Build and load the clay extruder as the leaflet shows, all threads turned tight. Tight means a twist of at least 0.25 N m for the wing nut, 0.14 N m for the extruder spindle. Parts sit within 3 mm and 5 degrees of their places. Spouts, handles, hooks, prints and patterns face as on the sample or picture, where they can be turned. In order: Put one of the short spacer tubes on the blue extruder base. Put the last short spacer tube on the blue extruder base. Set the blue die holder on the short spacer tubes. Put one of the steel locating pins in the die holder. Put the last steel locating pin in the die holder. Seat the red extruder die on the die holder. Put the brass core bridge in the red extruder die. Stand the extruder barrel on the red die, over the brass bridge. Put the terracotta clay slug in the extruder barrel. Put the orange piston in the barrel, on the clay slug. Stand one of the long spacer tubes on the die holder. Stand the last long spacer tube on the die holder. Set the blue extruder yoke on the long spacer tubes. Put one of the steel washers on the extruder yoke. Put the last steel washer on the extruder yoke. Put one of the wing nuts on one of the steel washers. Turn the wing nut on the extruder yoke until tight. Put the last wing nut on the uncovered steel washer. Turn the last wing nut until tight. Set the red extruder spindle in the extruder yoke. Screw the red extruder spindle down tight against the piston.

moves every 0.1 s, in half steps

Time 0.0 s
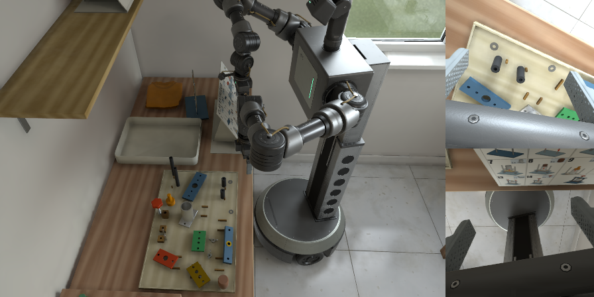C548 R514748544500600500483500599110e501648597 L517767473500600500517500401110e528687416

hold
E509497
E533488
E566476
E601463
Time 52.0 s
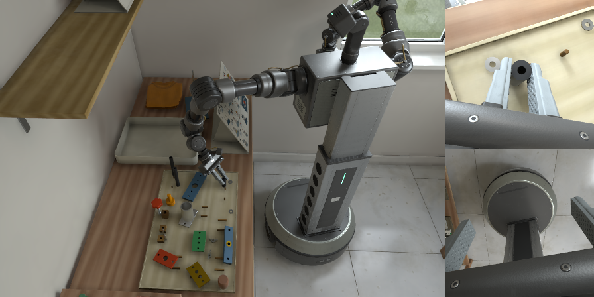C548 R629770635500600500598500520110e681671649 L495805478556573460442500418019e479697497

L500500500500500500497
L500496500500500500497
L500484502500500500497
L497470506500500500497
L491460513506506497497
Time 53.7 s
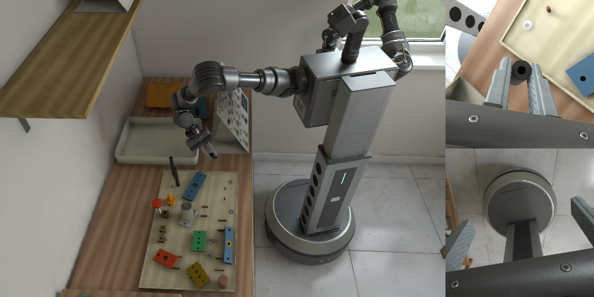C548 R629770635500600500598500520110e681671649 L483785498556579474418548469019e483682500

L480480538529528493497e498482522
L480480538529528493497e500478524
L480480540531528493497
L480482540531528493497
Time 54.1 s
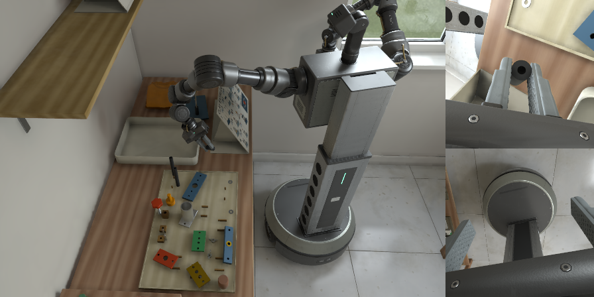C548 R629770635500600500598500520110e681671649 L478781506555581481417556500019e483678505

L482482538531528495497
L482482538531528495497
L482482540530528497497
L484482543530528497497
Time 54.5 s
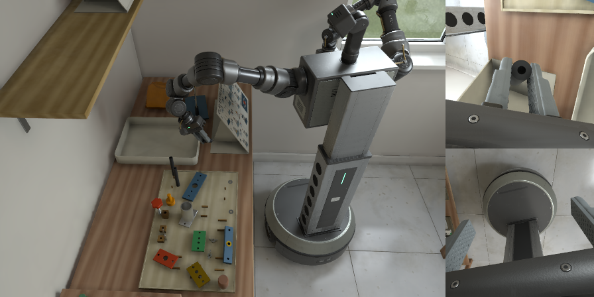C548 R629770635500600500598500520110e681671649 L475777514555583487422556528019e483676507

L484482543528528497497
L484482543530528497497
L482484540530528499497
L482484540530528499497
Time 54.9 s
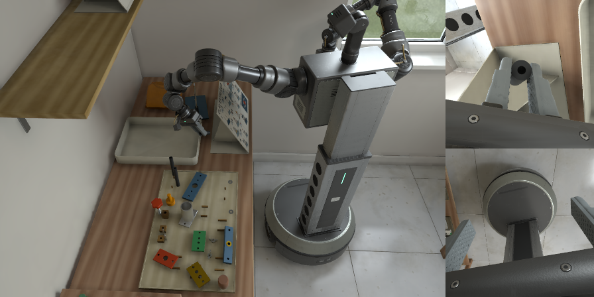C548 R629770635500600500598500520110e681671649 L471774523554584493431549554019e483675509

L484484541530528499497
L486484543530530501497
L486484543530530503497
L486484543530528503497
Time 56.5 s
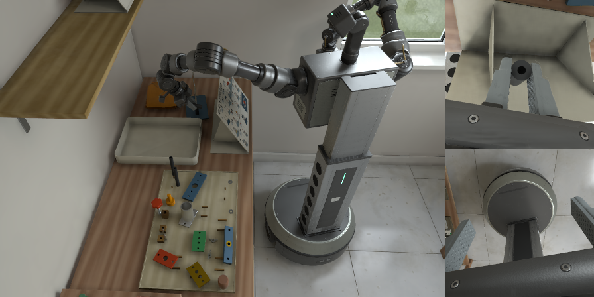C548 R629770635500600500598500520110e681671649 L460762558549585520501476597019e483671515

L490486545527528511497
L492486545527530511500
L492486545529530513497
L494486546527528513497
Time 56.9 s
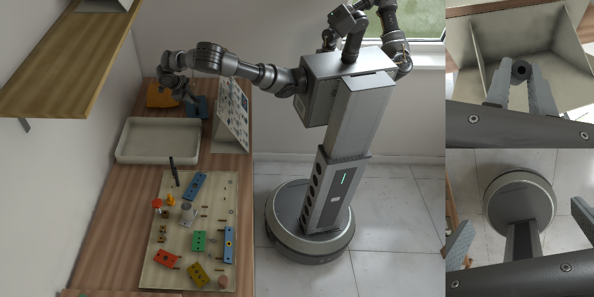C548 R629770635500600500598500520110e681671649 L458759567546585526523459588019e482671516

L494486546527528513497
L494486546527528515497
L494486546527528515497
L493486548527528515497
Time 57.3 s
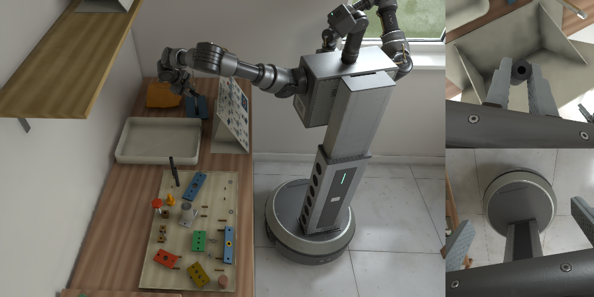C548 R629770635500600500598500520110e681671649 L457756576544583533544448573019e482672516

L494488546527528515497
L496488546527528517497
L496488546526528519497
L498486546524528518497
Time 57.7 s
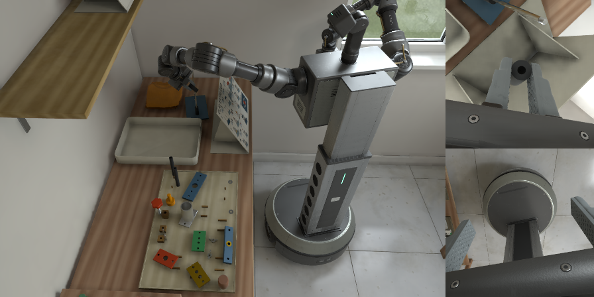C548 R629770635500600500598500520110e681671649 L456754585542582539563443552019e481673517

L498488546524528518497
L497486548524528518497
L497488548524528518497
L500488546524528520497
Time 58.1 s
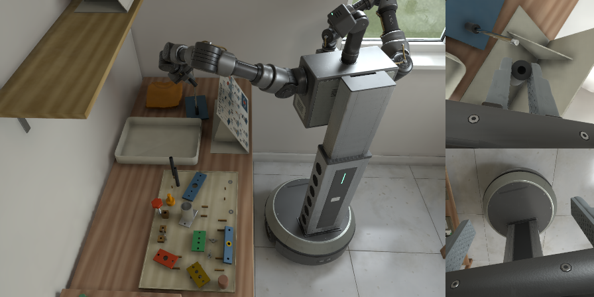C548 R629770635500600500598500520110e681671649 L456752595540580544579445529019e480673520

L500490544522526518497
L501492528515516511497
L501496512506506505497
hold
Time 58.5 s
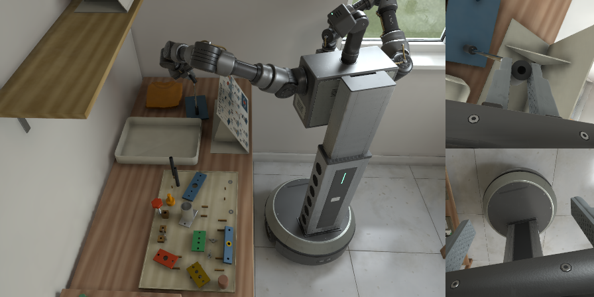C548 R629770635500600500598500520110e681671649 L456751600538579547585449516019e479674521

L500500498500500500500
hold
L501498508506506505500
L503492526513516513500
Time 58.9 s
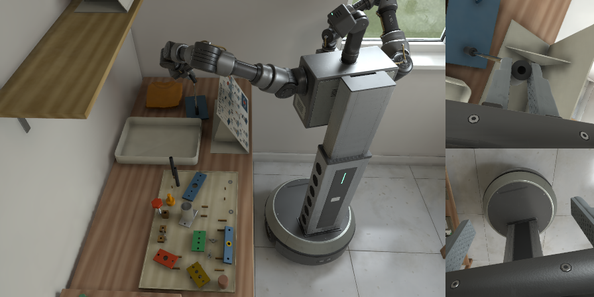C548 R629770635500600500598500520110e681671649 L456750600538579548585450514019e479674521

L506490541520524520497
L506490547522526522497
L506490547522528522497
L505492549522528522497
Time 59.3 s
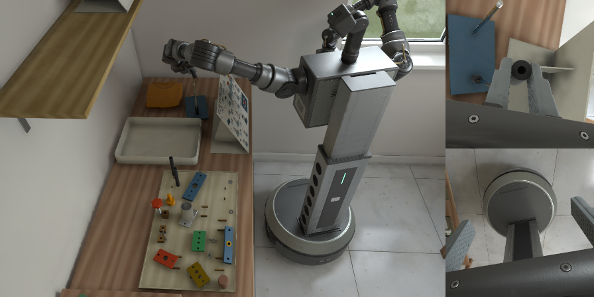C548 R629770635500600500598500520110e681671649 L457749609536577552592462493019e478674524

L505492549522528524497
L507494549522526524497
L510496547522526524497
L510500547522526526497
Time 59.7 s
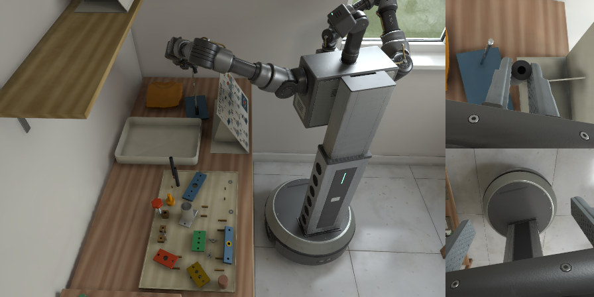C548 R629770635500600500598500520110e681671649 L458748620533575558593483468019e477674528

L510504541518524524497
L509512533516522522497
L506512521513516515497
L503506508507508509497
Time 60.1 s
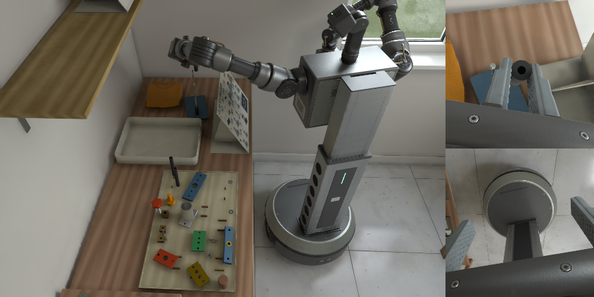C548 R629770635500600500598500520110e681671649 L460750626531573561589500454019e476675532

hold
L500500498
L500500500
hold
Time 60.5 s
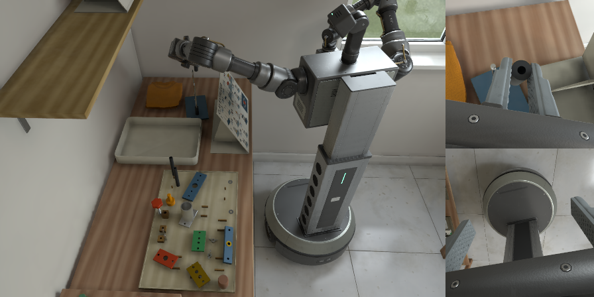C548 R629770635500600500598500520110e681671649 L460750626531573561589500454019e476675532

L493502507
L489504515
L480506522500500500497
L477506526500500500497
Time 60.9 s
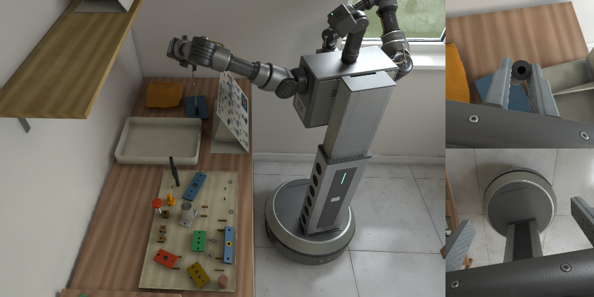C548 R629770635500600500598500520110e681671649 L457751629531573561589500454019e475676535

L478506524500500500497
L482506520500498500497
L491506511500498500497
L498506504500500500497
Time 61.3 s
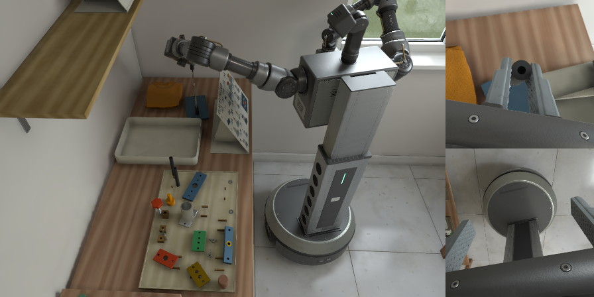C548 R629770635500600500598500520110e681671649 L454752633531573561589500455019e474679539

L500508500500500500497
L500510500500500500497
L502510500500500500497
L502508500500500500497
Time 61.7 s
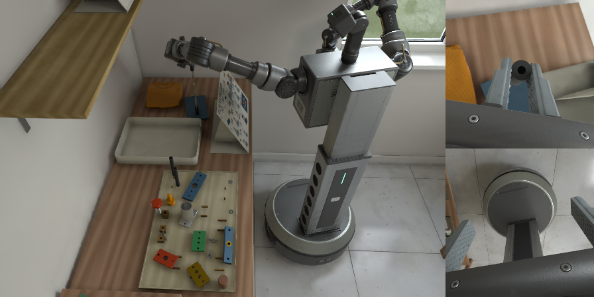C548 R629770635500600500598500520110e681671649 L454754633531573560589500455019e473680540

hold
L500502500500500500497
L500500500502500500497
L500500500500500500497
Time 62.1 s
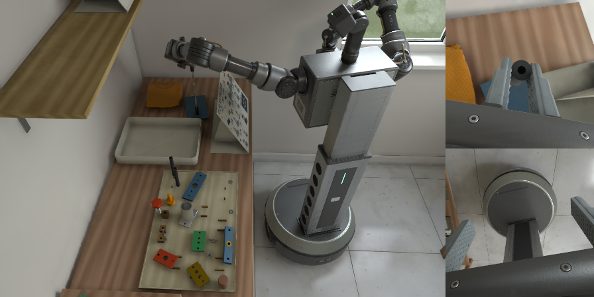C548 R629770635500600500598500520110e681671649 L454755633531573561589500455019e473680540

L500498500500500500497
L500500500500500500497
L500506500500500500497
L500510498500500500497
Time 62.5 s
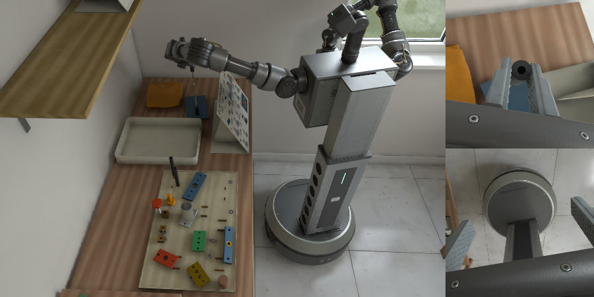C548 R629770635500600500598500520110e681671649 L454755633531573561589500455019e473680540

L500512500500500500497
L502508500
hold
hold
hold
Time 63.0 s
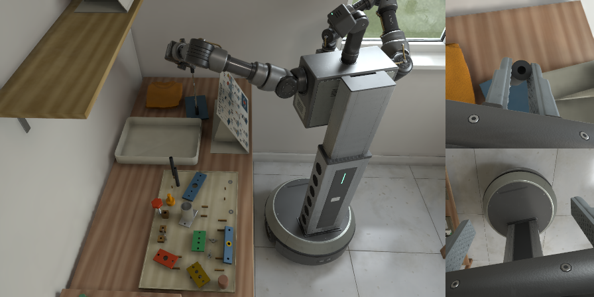C548 R629770635500600500598500520110e681671649 L454757633531573561589500455019e473681540

L500514500500500500497
L500532500500500500497
L500556498500500500497
L500568500500500500497
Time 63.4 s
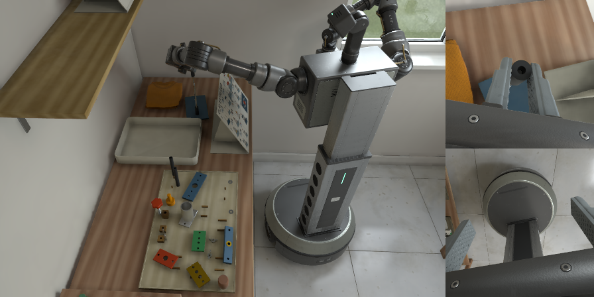C548 R629770635500600500598500520110e681671649 L454764632531573561589500455019e471684541

L500576500500500500497
L500578500500500500497
L500578498500500500497
L500576498
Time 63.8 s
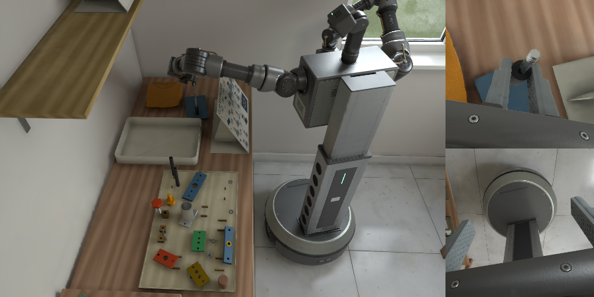C548 R629770635500600500598500520110e681671649 L454780632532573560589499454019e468693544

L500578500500500500497
L500578500
L500578500502500500497
L500572500502500502497
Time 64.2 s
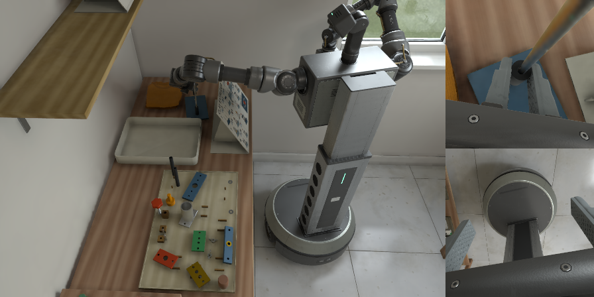C548 R629770635500600500598500520110e681671649 L454796633532573561589499454019e466703548

L500560498
L500544500500498500497
L502528500
L502518500500500500497
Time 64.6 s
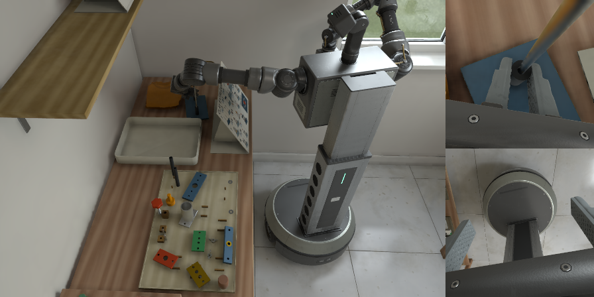C548 R629770635500600500598500520110e681671649 L454804633531573561589499455019e465710551

L500508500500500500497
L500504498500500500497
L500502498
L500502498500500500497
L500502500498500500497
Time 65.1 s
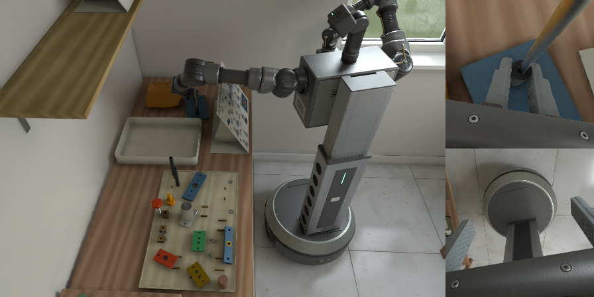C548 R629770635500600500598500520110e681671649 L454805633531573561589500455019e465711551

L500502500498500500497
L500502500498500500497
L500502498500500500509
hold
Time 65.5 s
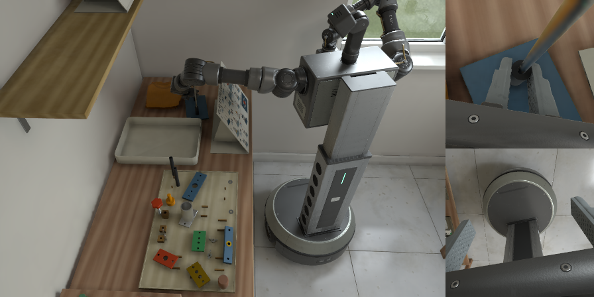C548 R629770635500600500598500520110e681671649 L454805633531573561589500455019e465710551

hold
hold
hold
hold
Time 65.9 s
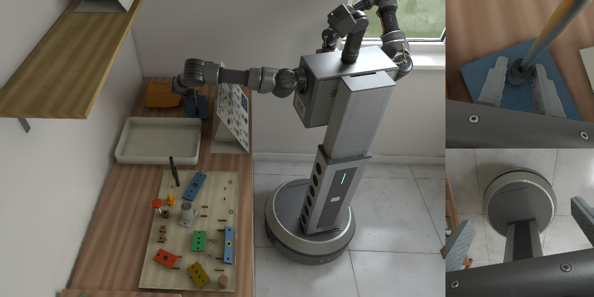C548 R629770635500600500598500520110e681671649 L454805632531573561589500455028e465711551

hold
L493496487
L485492470
L471486445
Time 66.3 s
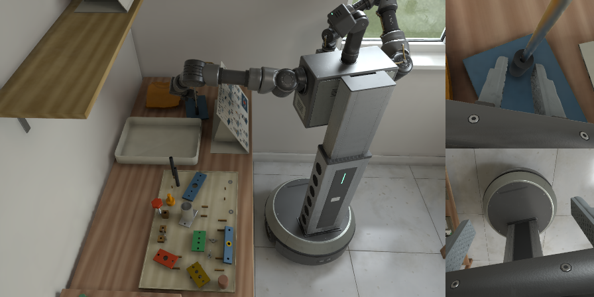C548 R629770635500600500598500520110e681671649 L452804629531573561589500455028e465710549

L465482426
L470478413e502478442
L480478414
L489476408
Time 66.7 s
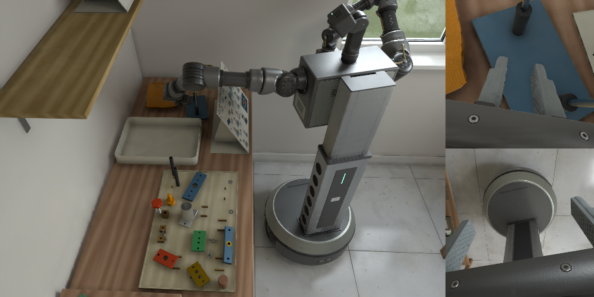C548 R629770635500600500598500520110e681671649 L446800612531573561589500455028e465706538

L494474397
L501472386
L506472380
L510474380
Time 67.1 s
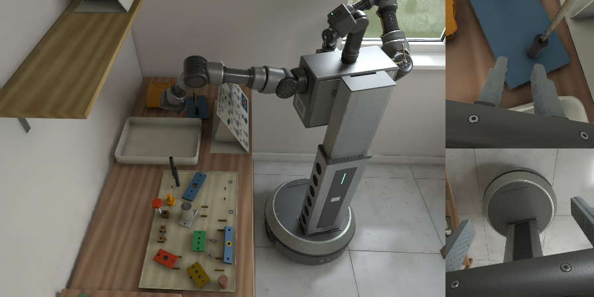C548 R629770635500600500598500520110e681671649 L446794590531573561589500455028e468695530

L511476385
L512478393496496498500
L513482407489488491500
L512486421481480486500
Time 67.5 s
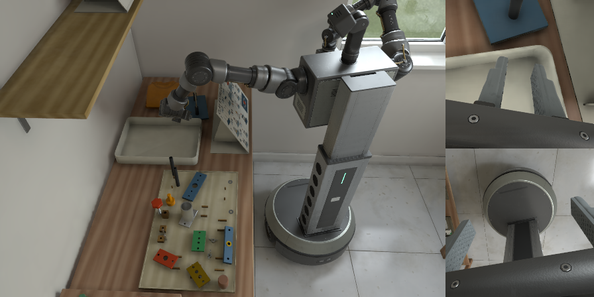C548 R629770635500600500598500520110e681671649 L449790569530575559591495460028e472688524

L511490431477474484500
L508490434477470484500
L510490437477470484500
L510492435477470484500
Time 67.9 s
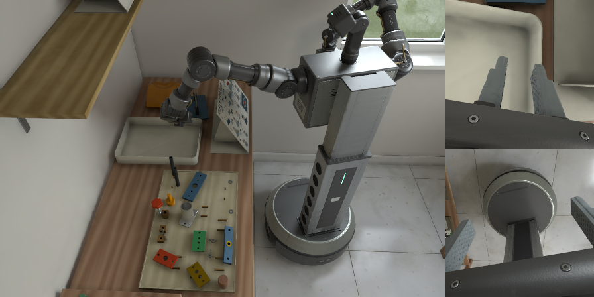C548 R629770635500600500598500520110e681671649 L450788558527579554596482478028e475681522

L510492435477468484500
L510492435477468486500
L510492437479468488500
L510494435479466488500
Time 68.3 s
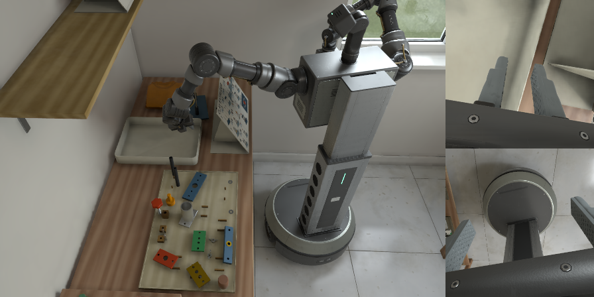C548 R629770635500600500598500520110e681671649 L452786543524585547595470507028e478676520

L512494437479466488500
L512494435479466488500
L510494435479466490500
L512496435479466490500
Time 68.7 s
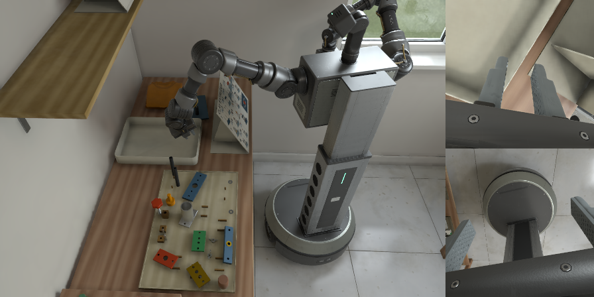C548 R629770635500600500598500520110e681671649 L455785530520590540587466534028e481671518

L512496435479466492500
L512498437481466492500
L512498435481464492500
L512500435480464494500
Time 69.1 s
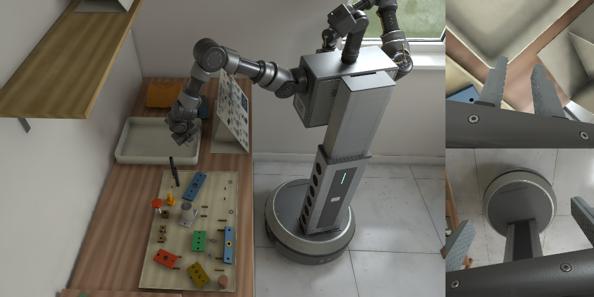C548 R629770635500600500598500520110e681671649 L457785519517593533576467556028e484668517

L512502435482464494500e506494497
L512502435482464494500
L512504435482462496500
L514506435482462496500
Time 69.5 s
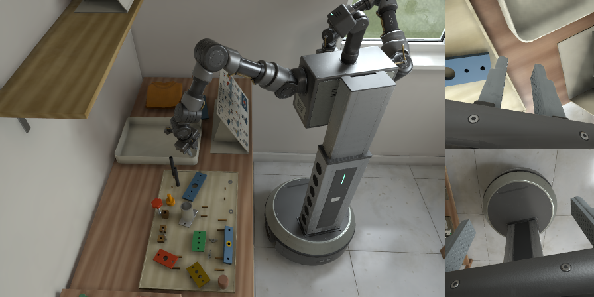C548 R629770635500600500598500520110e681671649 L460786504512596524555474579028e485667515

L514508435484462498500
L512510437484464498500
L512516437484462498500
L514520439484462498500
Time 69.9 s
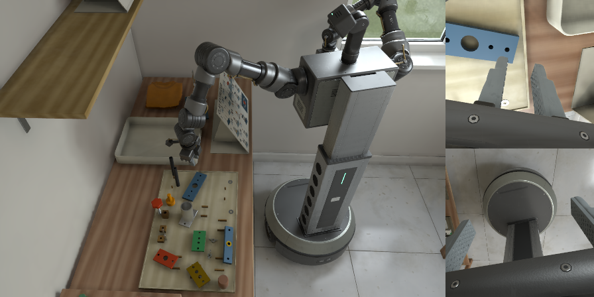C548 R629770635500600500598500520110e681671649 L462788491508598516532482593028e486668512

L514524439484462500500
L512530441484462502500
L511538447486460503500
L510544455488460503500
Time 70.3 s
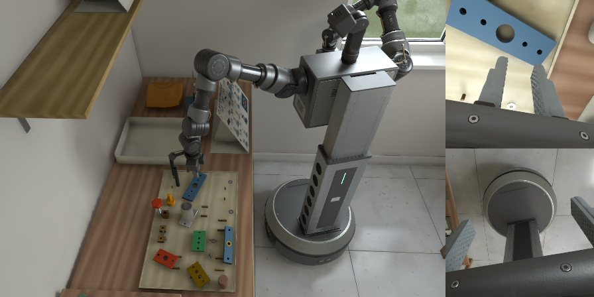C548 R629770635500600500598500520110e681671649 L465795480504600508505492600028e485672507

L507552465488462503500
L504554474488464503500
L502548484490468503500
L501534492492460503500
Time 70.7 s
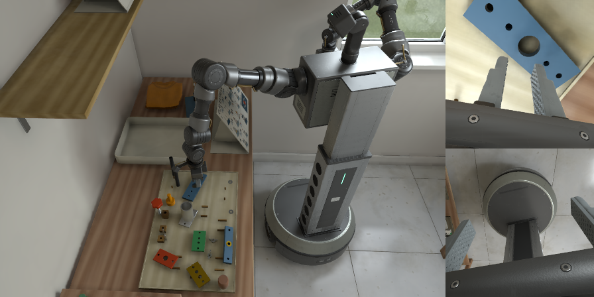C548 R629770635500600500598500520110e681671649 L465805475501600501481499598028e483679503

L500516498496440502500
L502504500498418500500
L502498500500408500500
L502500500500408500500
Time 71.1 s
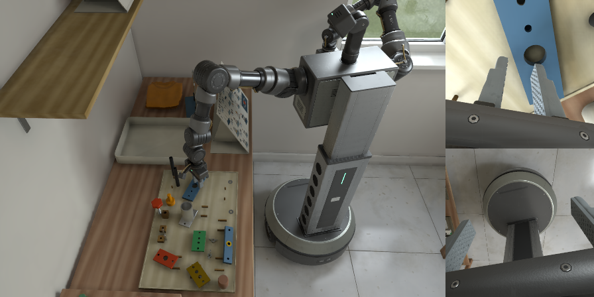C548 R629770635500600500598500520110e681671649 L466806475500600500432500573028e485680499

L500500500500406500500
L500500500500422500500
L500498500500456500500
hold
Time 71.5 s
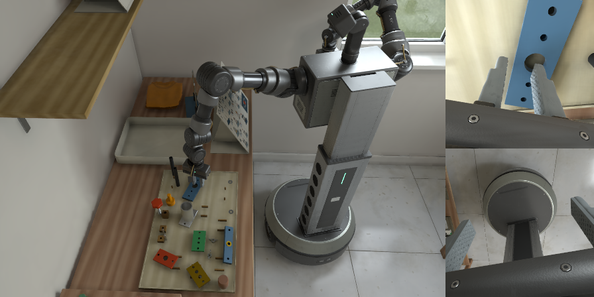C548 R629770635500600500598500520110e681671649 L466806475500600500407500538028e488679495

hold
hold
L498510500
L498520500
L498530500
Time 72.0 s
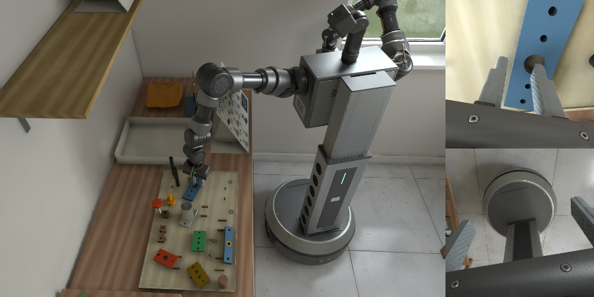C548 R629770635500600500598500520110e681671649 L465808475500600500407500538028e487681495

L500532500
L500526500
L500518500
L500508500498500502500
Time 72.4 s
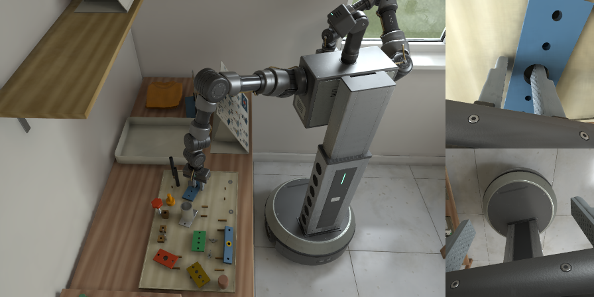C548 R629770635500600500598500520110e681671649 L465813475500600500407500538028e485685494

hold
hold
hold
L500500500500500500493
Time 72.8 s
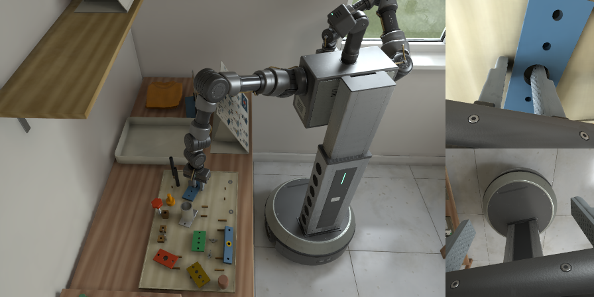C548 R629770635500600500598500520110e681671649 L465813475500600499407500538028e485685494

hold
hold
L500502500500500500493
hold
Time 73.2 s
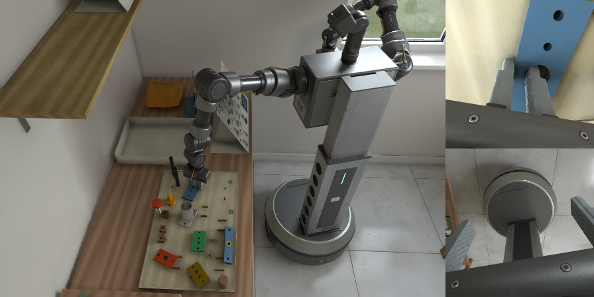C548 R629770635500600500598500520110e681671649 L465813475500600499407500538014e485685494

L500502500500500500495
hold
L500502500500500500496
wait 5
Le510500483
